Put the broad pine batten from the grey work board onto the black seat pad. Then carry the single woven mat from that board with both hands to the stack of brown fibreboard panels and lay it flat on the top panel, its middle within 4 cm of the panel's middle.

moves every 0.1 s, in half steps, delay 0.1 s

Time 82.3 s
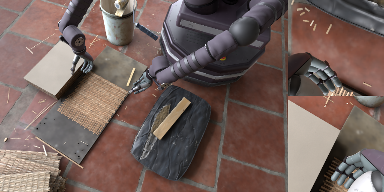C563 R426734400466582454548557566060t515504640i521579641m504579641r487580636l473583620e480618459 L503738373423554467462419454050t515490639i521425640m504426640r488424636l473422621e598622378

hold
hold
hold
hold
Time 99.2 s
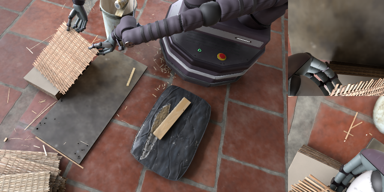C563 R411709451454548425537587533000t514533639i520547641m504549640r488552634l472556620e485589469 L448708417405525483480406471041t515486640i521430640m504431640r488430636l473429621e579638417

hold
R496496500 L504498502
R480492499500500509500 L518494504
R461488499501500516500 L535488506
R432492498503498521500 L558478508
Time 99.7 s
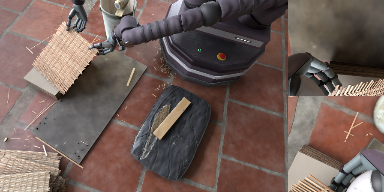C563 R409709451453547425535588533000t514533639i520547641m504549640r488552634l472556620e485589470 L449708418405525483480406471040t515486640i521430640m504430640r488430636l473427621e579634413

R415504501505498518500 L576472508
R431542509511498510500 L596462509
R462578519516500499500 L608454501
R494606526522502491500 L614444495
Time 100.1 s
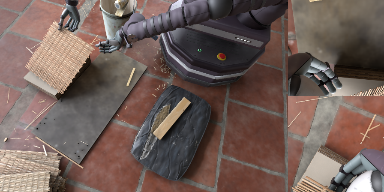C563 R397712452450545426527589537000t514533639i520547641m504549640r488552634l472556620e482600467 L461704420405525483481406471040t515486640i521430640m504430640r488430636l473427621e580610405

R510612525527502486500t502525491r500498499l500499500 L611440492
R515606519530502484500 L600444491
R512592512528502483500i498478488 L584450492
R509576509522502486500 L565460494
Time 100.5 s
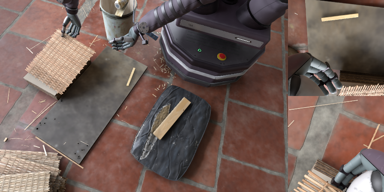C563 R398731456454559434534581549000t514534638i520548642m504550640r488553634l472558621e480615460 L479695418405525483481406471040t515486640i521430640m504430640r488430636l473427621e585587409

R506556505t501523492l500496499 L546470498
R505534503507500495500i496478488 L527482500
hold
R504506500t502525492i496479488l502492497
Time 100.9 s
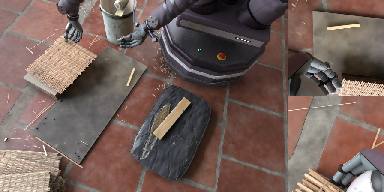C563 R399740457456565438537576553002t514532638i522549642m504550641r488554635l471561622e480622459 L486690418405525483480406471040t515486640i521430640m504430640r488430636l473427621e587579412

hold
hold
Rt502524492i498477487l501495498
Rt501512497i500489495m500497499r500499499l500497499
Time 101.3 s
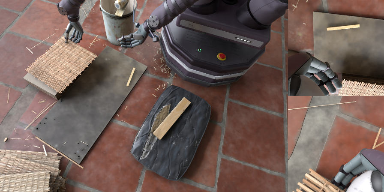C563 R399740457456565438537576553003t514532639i520549642m504550641r488553635l472560622e480622459 L486690417405525483480406471040t515486640i521430640m504430640r488430636l473427621e587579412

Rt500500499i500501500m500501500r500501500l500501500
Rt500498500i499503500m500503500r500503500l500502500
Rt500496500i499504500m500505500r500505500l500504500
Rt500488500i500514499m500509499r500510500l501507499
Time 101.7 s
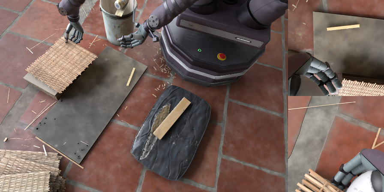C563 R399741457457566439538575554007t514529638i520551642m504552641r488556635l472563622e481623458 L486690417405525483480406471040t515486640i521430640m504430640r488430636l473427621e587579412

Rt501487501m500511500r500509500
Rt501493501i501509499r500509501l500506499
Rt501500501i501502499m500504500l500499499
R506496510503500499500
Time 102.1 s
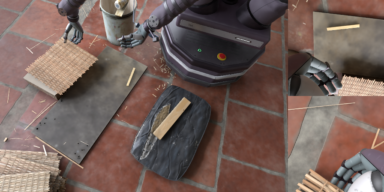C563 R399741457457567439538575555031t515518639i521564641m504563641r488567635l473570621e481623458 L486690417405525483480406471040t515486640i521430640m504430640r488430636l473427621e587579412

R515496523506500496500t500502500i500499500r500499500l500497500
R524492534509500495500r500496500
R529488541510500494500
R526470537510500494500
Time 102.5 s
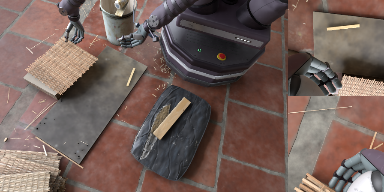C563 R402740461459569441540572557028t515520640i521563641m504564640r488566636l473567621e480620457 L486690417405525483480406471040t515486640i521430640m504430640r488430636l473427621e587579412

R522448528508500493500
R512414517507500495500
R505388507507500495500
R502376501506500496500
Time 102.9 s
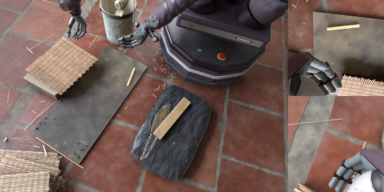C563 R405732466461574445542568560028t515520640i521563641m504564640r488564636l473567621e481609456 L486690417405525483480406471040t515486640i521430640m504430640r488430636l473427621e587579412

R499378497504500495500
R501396498504500497500
R500418500
R501446498503500499500
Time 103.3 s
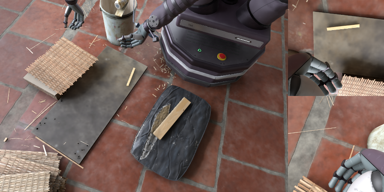C563 R405713466462576447544565562028t515520640i521563641m504564640r488564636l473567621e484595453 L486690417405525483480406471040t515486640i521430640m504430640r488430636l473427621e587579412

R500470500
hold
hold
R500496500
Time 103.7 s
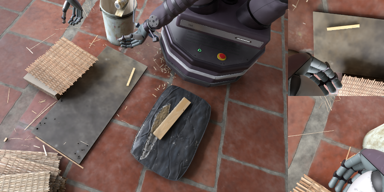C563 R405708466463577448544564563028t515520640i521563641m504564640r488564636l473567621e485593452 L486690417405525483480406471040t515486640i521430640m504430640r488430636l473427621e587579412

hold
hold
hold
hold
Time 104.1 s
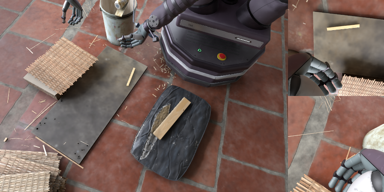C563 R405708466463577448544564563028t515520640i521563641m504564640r488564636l473567621e485593452 L486690417405525483480406471040t515486640i521430640m504430640r488430636l473427621e587579412

hold
R500496500
hold
hold
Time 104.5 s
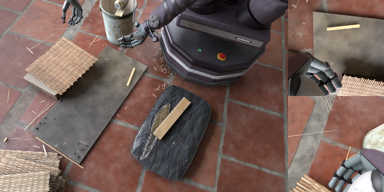C563 R405708465463577448544564563028t515520640i521563641m504564640r488564636l473567621e485593452 L486690417405525483480406471040t515486640i521430640m504430640r488430636l473427621e587579412

hold
hold
hold
hold
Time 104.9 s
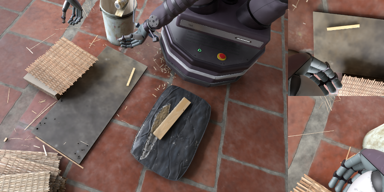C563 R405708465463577448544564563028t515520640i521563641m504564640r488564636l473567621e485593452 L486690417405525483480406471040t515486640i521430640m504430640r488430636l473427621e587579412

done
